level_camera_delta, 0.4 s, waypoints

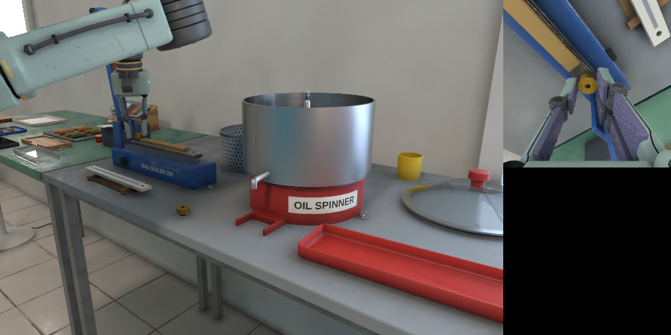R -301 183 983, -2 99 11, -99 0 -16, 23. Base. Camera 1048, 0 29 96, 100 2 0

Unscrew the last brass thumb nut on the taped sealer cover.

R501500501500393500477 B500500500
